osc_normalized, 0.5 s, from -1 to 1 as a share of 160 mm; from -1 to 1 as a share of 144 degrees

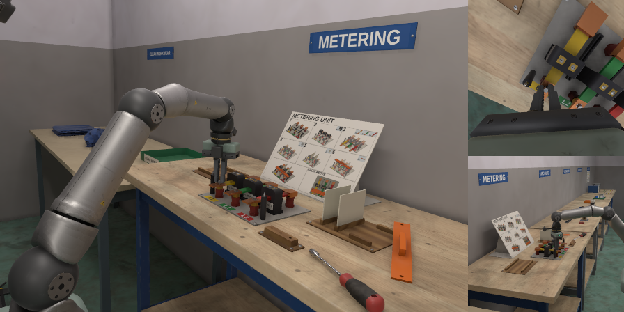R 593 248 68, 0 0 -100, 59 -81 0, 9. Base. Camera -48 -696 385, 58 79 -21, 81 -59 4

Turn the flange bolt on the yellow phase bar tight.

[0.002, -0.001, 0.000, -0.002, 0.000, 0.054, 0.57, 0.000, 0.000, 0.000]
